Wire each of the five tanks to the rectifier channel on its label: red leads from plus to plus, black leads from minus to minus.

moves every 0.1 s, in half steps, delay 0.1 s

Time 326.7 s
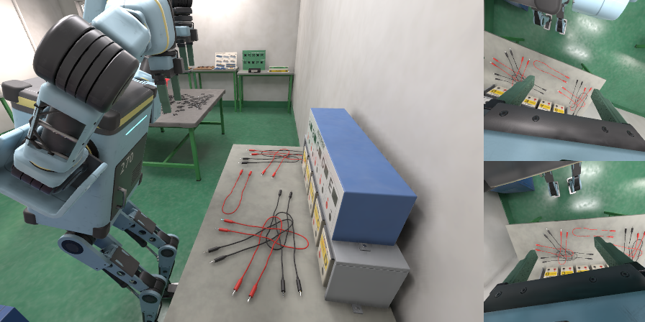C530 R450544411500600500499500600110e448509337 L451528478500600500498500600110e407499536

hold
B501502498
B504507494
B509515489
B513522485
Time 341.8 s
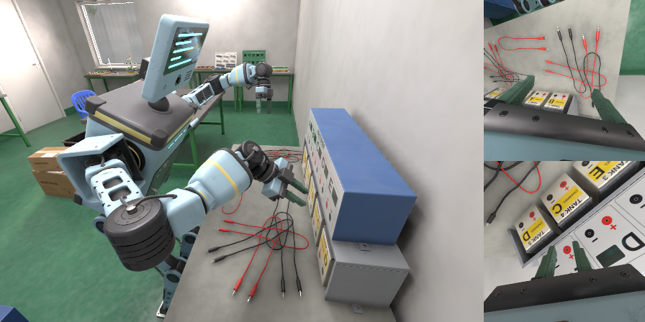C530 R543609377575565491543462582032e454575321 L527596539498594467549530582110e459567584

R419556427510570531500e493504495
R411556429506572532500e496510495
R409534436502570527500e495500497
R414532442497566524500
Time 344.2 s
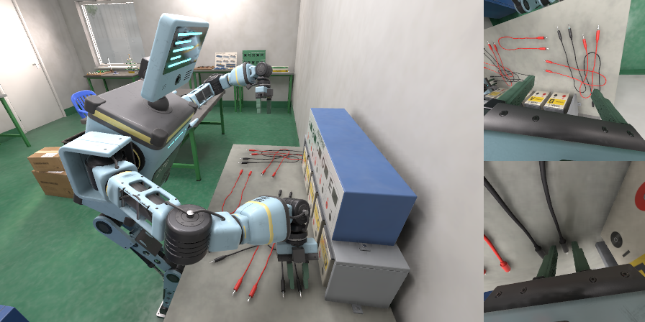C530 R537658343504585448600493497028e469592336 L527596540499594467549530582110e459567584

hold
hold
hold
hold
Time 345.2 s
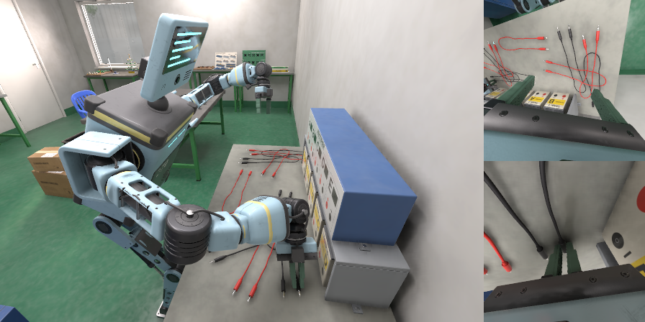C530 R537658344505586449600494499010e469592336 L527596540499594467549530582110e459567584

R500416577498454501500
R502434607498444501500
R503460624498438504500e517474523
R504482631498434504500e524482532
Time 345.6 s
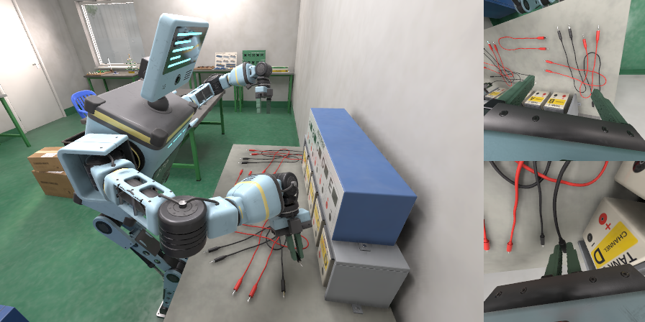C530 R537643356519585451596493526010e469584335 L527596539499594467549530582110e459567584

R502492635498432504500e526488536
R499502635498432504500e525496539
R502504635498432501500e527498548
R499524635498434501500e529510552
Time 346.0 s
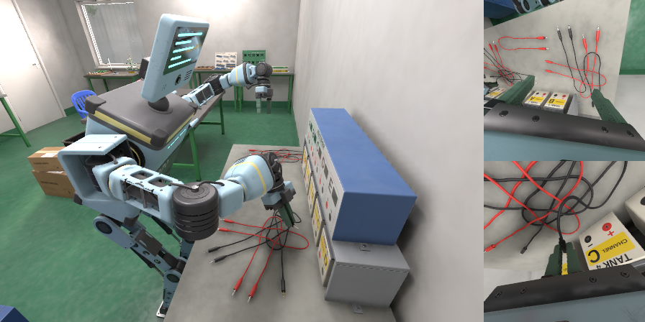C530 R538639389540586467567497574010e475581343 L527596539499594467549529582110e459567584

R505534630498436501500e527516553
R526546601498444501500e522526547
R548550569500456500500e518530545
R553538534502476499500e510522531
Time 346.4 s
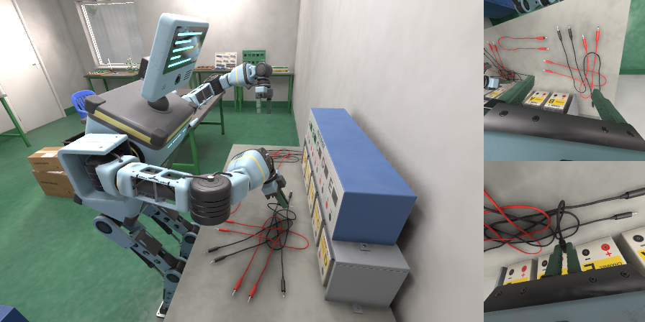C530 R541646416550586487525500597010e480584355 L527596540499594467549530582110e459567584

R543516508502492499500
R526504496
R513500497
R506500498
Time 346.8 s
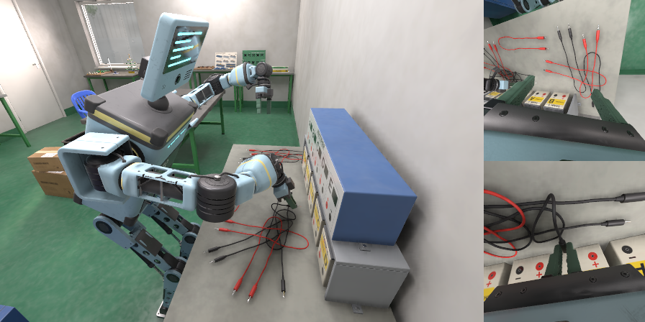C530 R549652420551586493513500599010e482587360 L527596539499594467549530582110e459566584

R503500497
hold
hold
hold
R520500499499500496500
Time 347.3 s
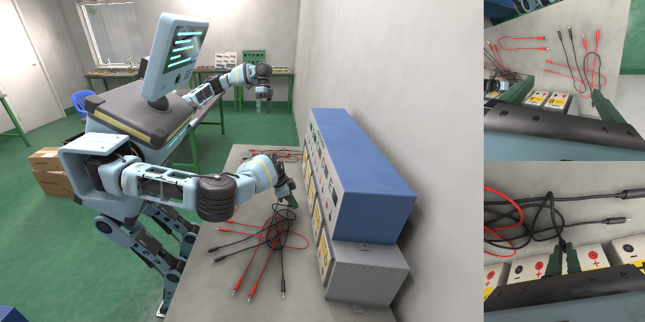C530 R550652420551586493514500599010e482587360 L527596539499594467549530582110e459566584

R538500499
R538502499499500496500
R533502498
R527500498
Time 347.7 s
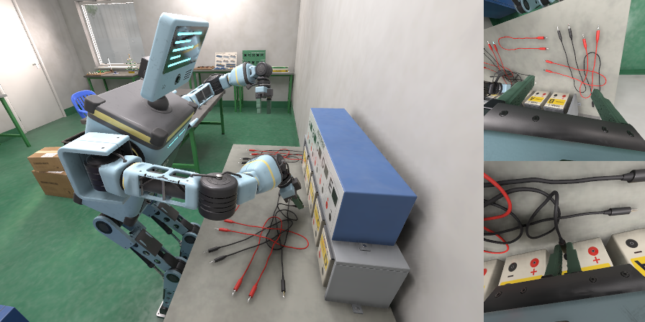C530 R556652420553584493514500599010e483588363 L527596539499594467549530582110e459566584

R524500498
R525500495
R526500494
R533500493
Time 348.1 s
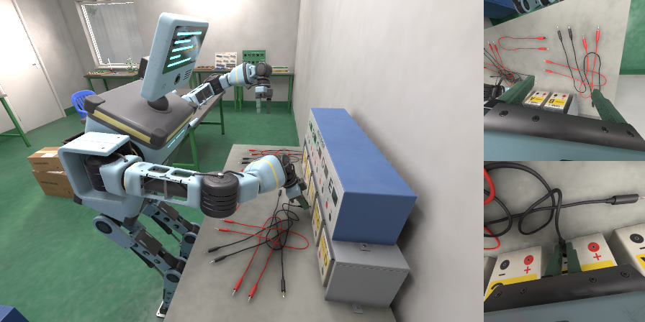C530 R561652419553585493514500599010e484589366 L527596539499594467549529582110e459566584

R536502493
R530502492e503496510
hold
hold
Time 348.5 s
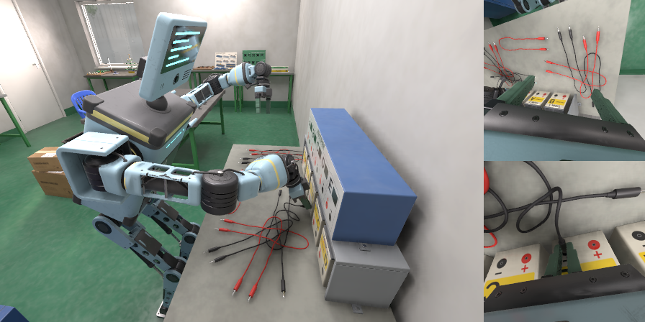C530 R563652419551586493514500599011e484589368 L526596539499594467549529582110e459567584

hold
R516502494
R506502498
R502502499
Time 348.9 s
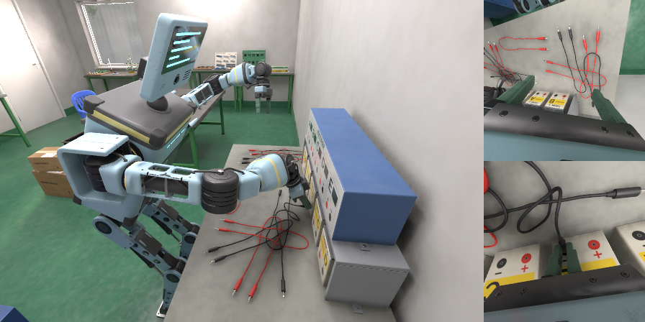C530 R563652419551585492514500599010e484589368 L527596539499594467549529582110e459567584

R499502498499500496518
hold
hold
hold
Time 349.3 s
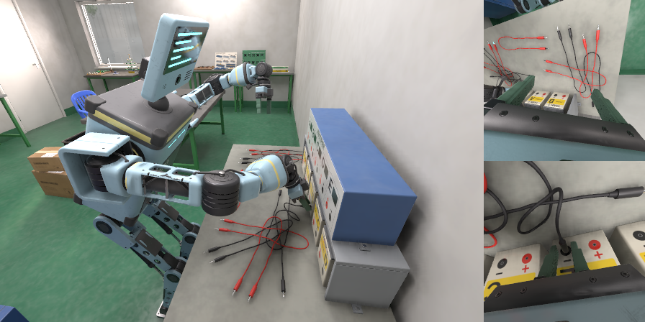C530 R563652419554584492514500599025e484589367 L527596539499594467549530582110e459567584

R497496503500498500500
R483476504500492500500
R466454513500486500500
R444448540500470500500
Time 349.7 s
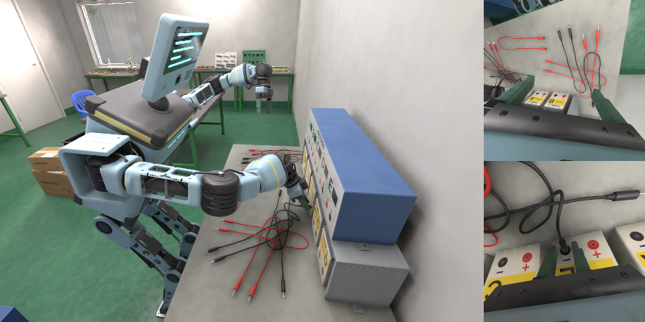C530 R561650420554584493511500599028e484588365 L527596539499594467549530582110e459567584

R428456572501454502500e496468483
R423474598500446503500e500478500
R423494610498440501500e506494519
R424504617498438501500e508502528
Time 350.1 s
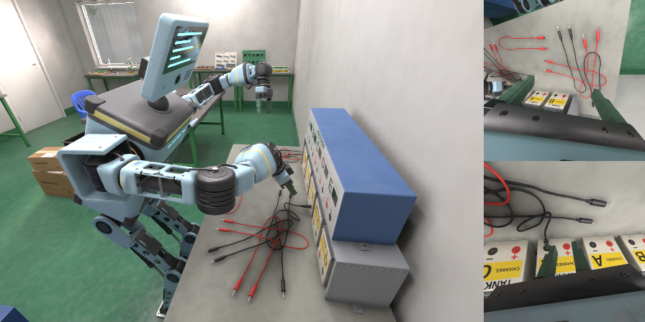C530 R549641431554584507486500599028e483582361 L527596539499594467549530582110e459567584

R424504617500438503500e510502536
R423504616500438503500e511506543
R422502614500438500500e511506553
R420504613500438500500e510506558
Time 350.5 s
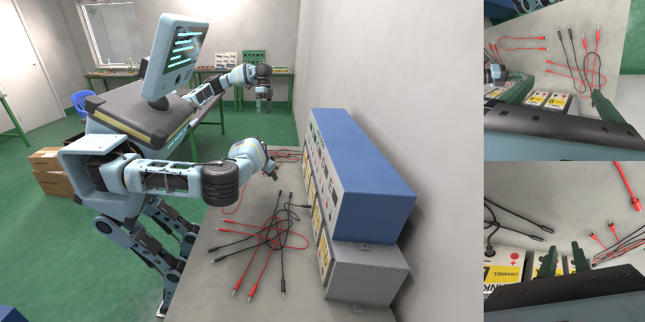C530 R530641460541585532438501578028e485582369 L527596539499594467549530582110e459567584

R422504609500440503500
R431512598500446503500
R443522581500454500500
R465526548500470500500
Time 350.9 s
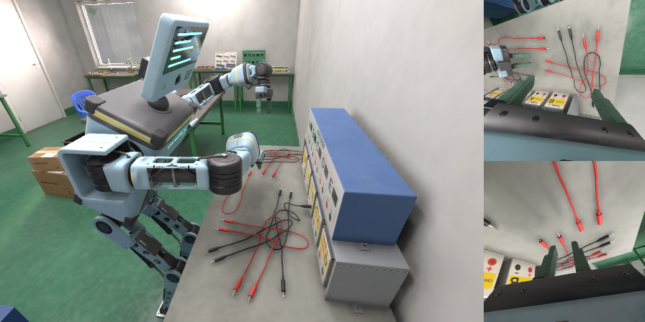C530 R513643484522586546410500543028e487585383 L527596539499594467549529582110e459567584

R484524519500486500500
R495518504500494500500
R500508500
R502504499
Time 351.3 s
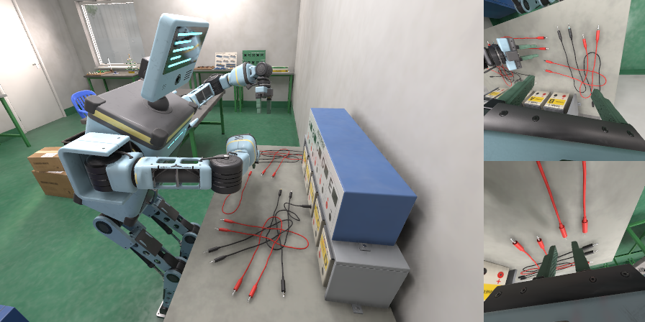C530 R508648490515586549404500529028e486589389 L527596539499594467549529582110e459567584

hold
hold
hold
R500522506
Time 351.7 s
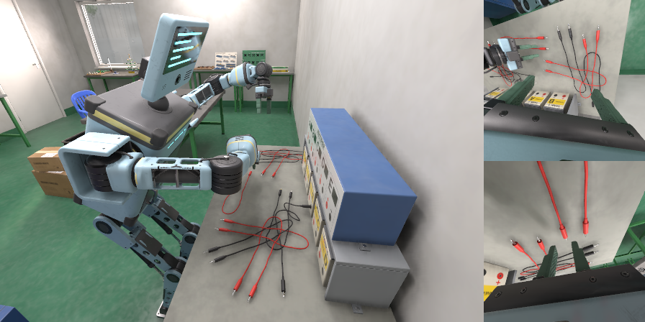C530 R508648490515586549404500529028e486589389 L527596539499594467549530582110e459567584

R499544508500498500500e498520513
R499548508e496522511
R501540504502498499500e497522505
R498524501
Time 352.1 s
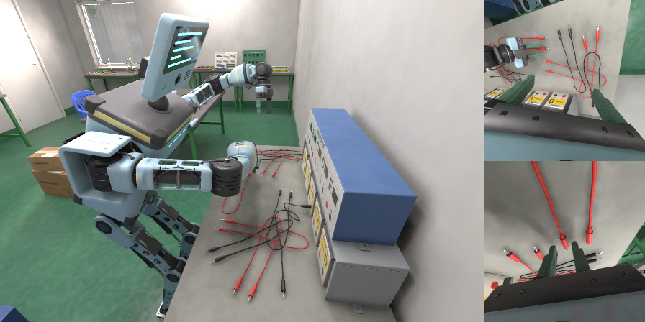C530 R508657492514586549404500527028e486593391 L527596539499594467549530582110e459566584

R499508498500500500500
R500500500
R500500500500500500472
hold
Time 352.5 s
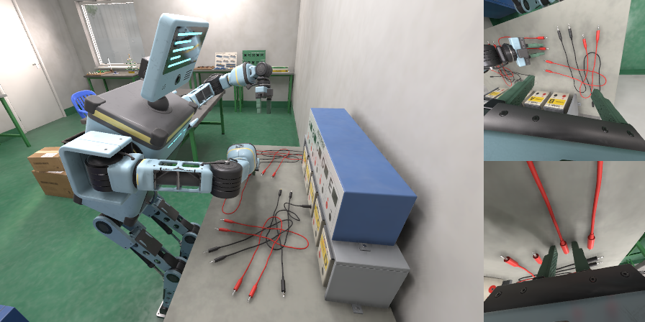C530 R508659492514586550404500527028e486595391 L527596539499594467549530582110e459567584

hold
hold
hold
hold
R502472496500506500500
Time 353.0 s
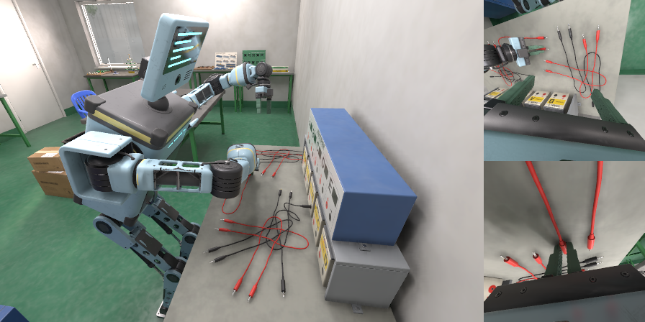C530 R508659492514586550404501527010e486595391 L527596539499594467549530582110e459567584

R507442486500516500500
R518426456498528501500
R529426423498540501500e502444438
R537444395500548500500e495450415
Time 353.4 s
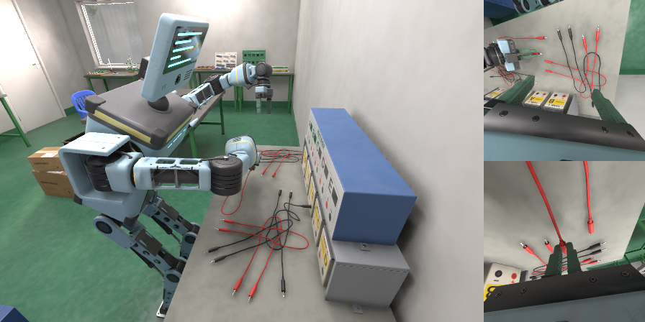C530 R511646485522586546409500542010e486589386 L527596540499594467549530582110e459567584

R542466380500552500500e489468410
R545484374501554502500e483482409
R547492373500556500500e480488418
R544500370498556501500e476494423
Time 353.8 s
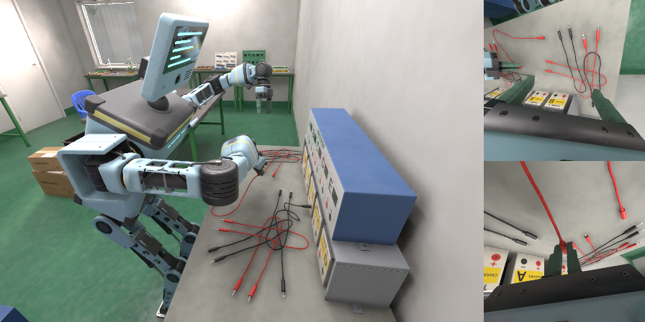C530 R520639458539585535433500575010e484581367 L527596539499594467549530582110e459566584

R544502370498556501500e474496430
R544506370500554500500e471500432
R543510371500554500500e472504442
R541522373498554501500e473510450
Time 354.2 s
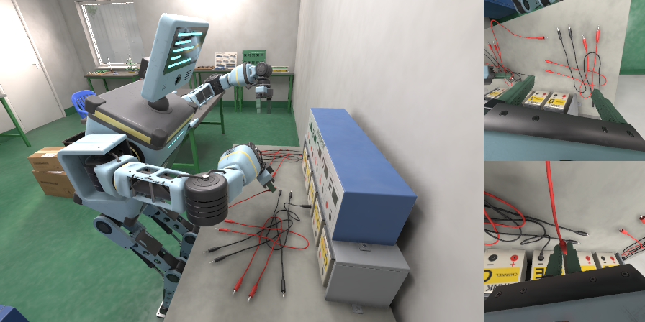C530 R529639433549585518465500594010e478580351 L527596539499594467549530582110e459567584

R544536379498552501500e477518461
R550550399500546500500e487526479
R557554422500538500500
R553536455499522498500
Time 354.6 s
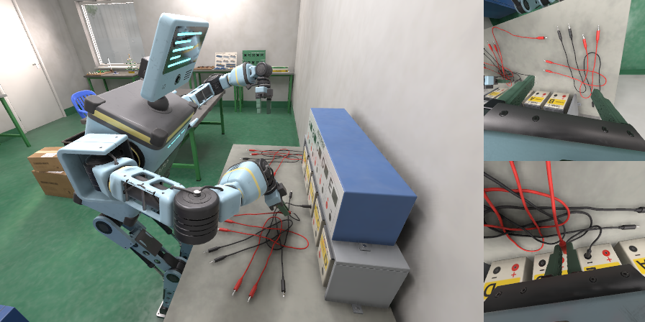C530 R539647407551586499504499600010e474584342 L527596539499594467549530582110e459567584

R543514482499508498500
R526502496
R513500500
hold
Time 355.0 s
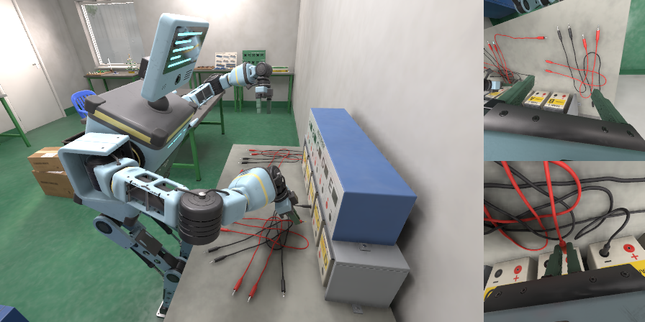C530 R548652400551586492514500599010e475587344 L527596539499594467549530582110e459567584

R501500502
hold
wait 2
R517500501500500497500
R534500500500500494500
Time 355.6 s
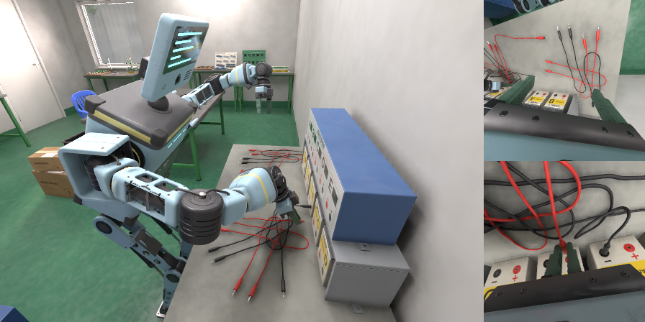C530 R549652400551585493514500599010e475587345 L527596539499594467549530582110e459567584

R533500498499500496500
R523500496
R520500496e505494509
R520500499
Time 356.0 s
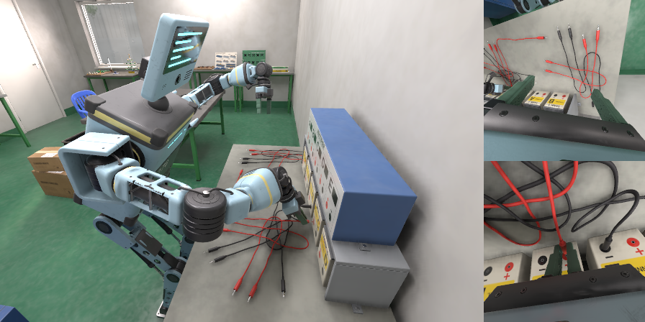C530 R555652400554584492514500599010e477588347 L527596539499594467549530582110e459567584

R524498498
R531500497
R540500495
R544500494
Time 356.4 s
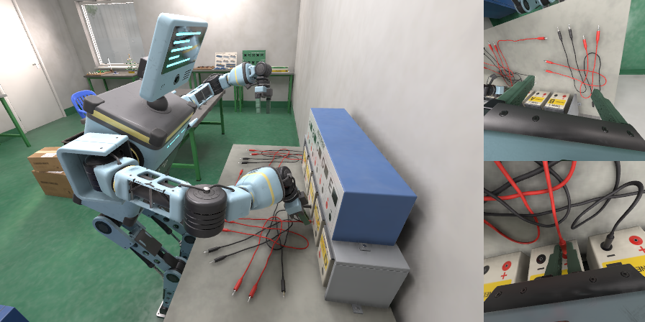C530 R557652399551585492514500599011e478588350 L526596539499594467549529582110e459567584

R533504495
hold
R521502497
hold
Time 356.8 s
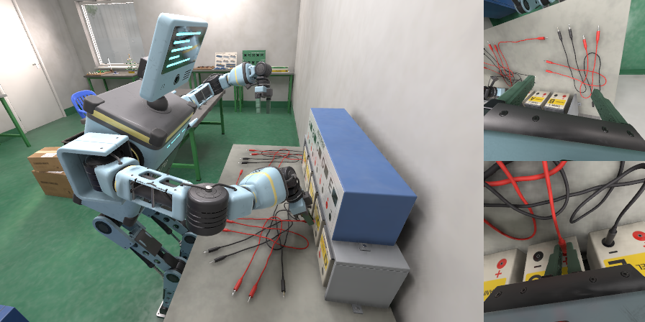C530 R560652399552585492515501599010e479588351 L527596539499594467549529582110e459567584

R520502499
R513502500
R506502500
R501502502
R500502503502498496518
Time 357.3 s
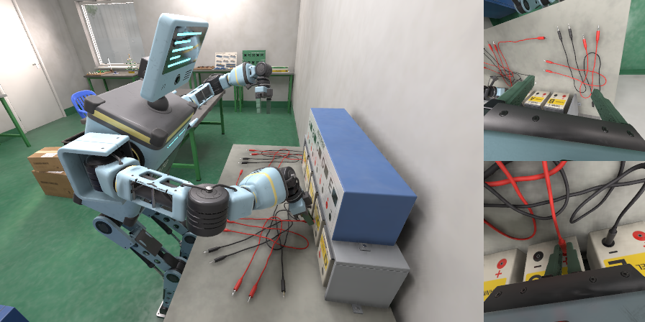C530 R560652399553585492515500599010e478588350 L527596539499594467549529582110e459567584

hold
hold
hold
R497496500
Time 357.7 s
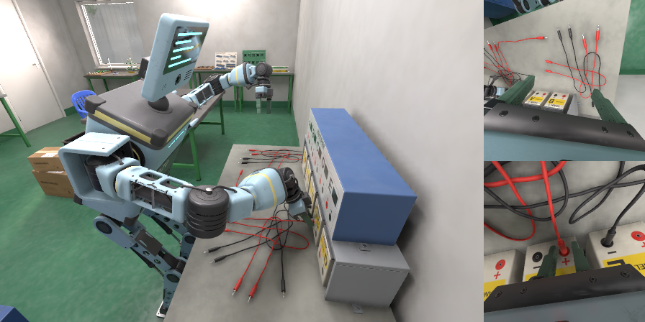C530 R560652399554584493514499599028e478589350 L527596540499594467549530582110e459567584

R484476503500494500500
R471454512500484500500e488470474
R466448540500464500500e489464478
R470456570498442501500
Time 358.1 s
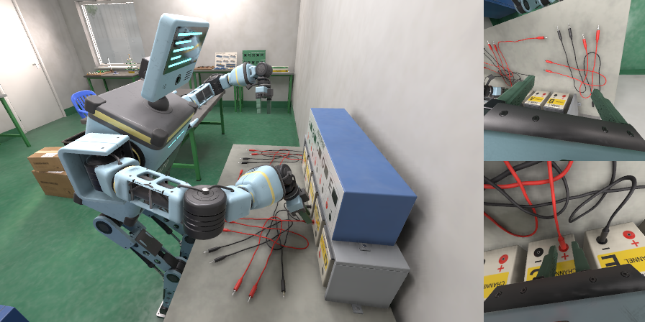C530 R557647400555584496508499600028e476585347 L527596539499594467549530582110e459567584

R482476587500432503500
R492494596500428503500
R497502598498428501500
R495502596498428501500e523512549
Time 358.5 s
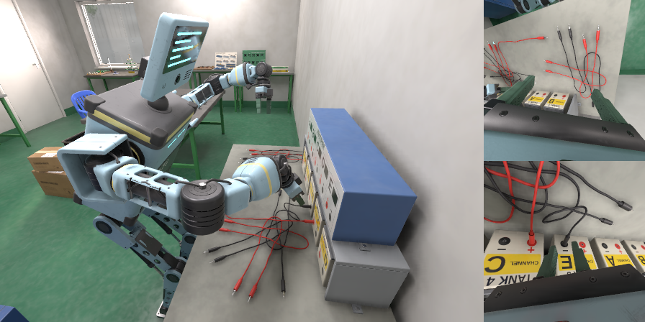C530 R552641416550584518467500594028e477583348 L527596539499594467549530582110e459566584

R494504595498426501500e524516556
R493504590500428500500e524524561
R493516575500440500500e518532561
R496526556500454500500e513530555
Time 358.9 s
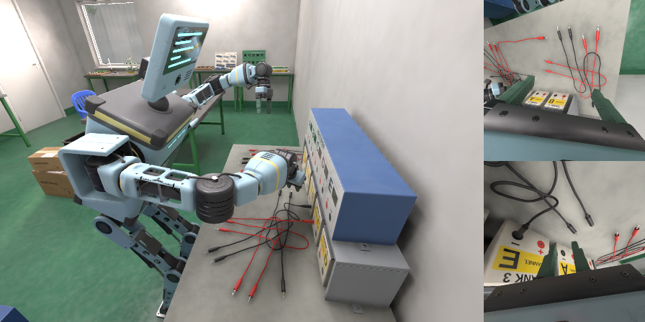C530 R551642439529585543418499558028e482587360 L527596539499594467549529582110e459567584

R498528531500472500500
R498522510499488498500
R500512500
hold
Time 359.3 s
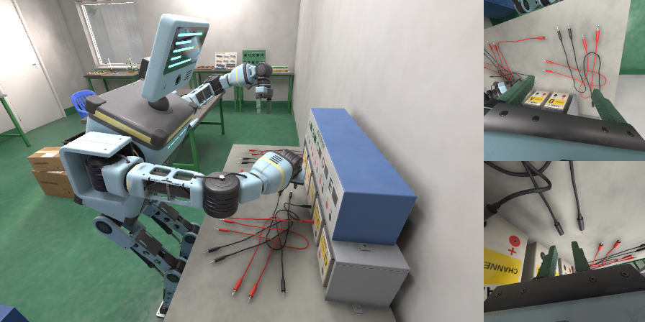C530 R550647447519586548407499537028e484592369 L527596540499594467549530582110e459567584

R500502500500500500500
hold
hold
hold
R505524496500506500500
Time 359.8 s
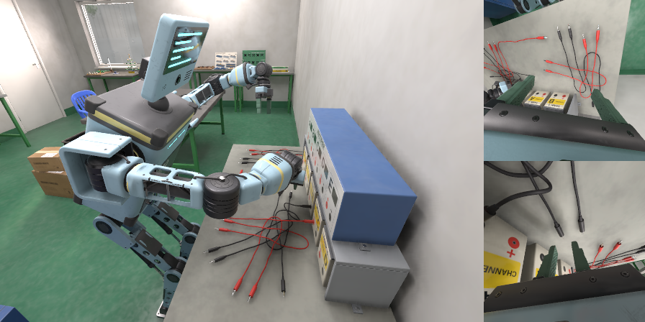C530 R550648447519586548407500537028e484593369 L527596539499594467549530582110e459567584

R509548495500510500500
R506552498500508500500
R503542500
R500524500
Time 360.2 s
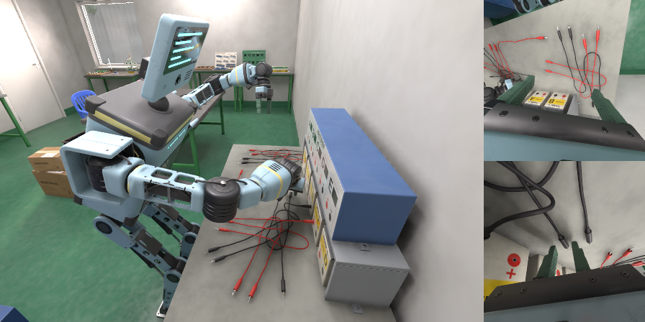C530 R552657447521586547409500542028e484597370 L527596539499594467549530582110e459567584

hold
R500502500
R500502500500500500472
hold
hold
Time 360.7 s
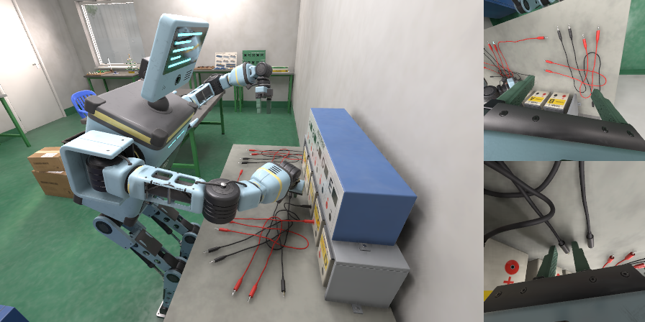C530 R552659447522586547409500541026e483599370 L527596539499594467549530582110e459567584

hold
hold
hold
R499474498498506501500
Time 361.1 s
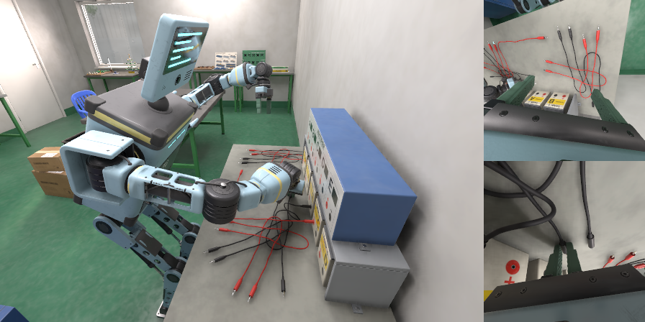C530 R552659446522586547409500542010e483599370 L527596539499594467549530582110e459567584

R497444487498516501500e500456476
R491422455500534500500e492434441
R481422422500552500500
R472442400501562502500
